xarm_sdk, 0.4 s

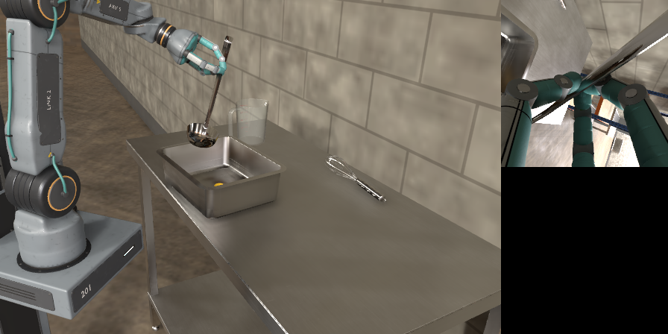R 323 396 351, 87 14 -47, 47 -45 76, 0, tips 0 -11 145, 3 2 145, -6 1 145. Camera 794 -723 604, -30 87 -40, 94 33 2
arm.set_servo_cartesian([323.4, 395.9, 351.0, 121.7, -27.3, 83.0])
arm.set_gripper_position(0)
arm.move_thumb(0.0, -11.5, 145.2)
arm.move_index(3.0, 2.1, 144.9)
arm.move_middle(-6.1, 1.2, 145.1)

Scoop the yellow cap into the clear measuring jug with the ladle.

arm.set_servo_cartesian([279.1, 421.8, 284.3, 118.1, -25.4, 96.7])
arm.set_gripper_position(244)
arm.move_thumb(0.0, 17.8, 124.4)
arm.move_index(-30.4, -17.2, 108.3)
arm.move_middle(28.4, -17.1, 109.3)
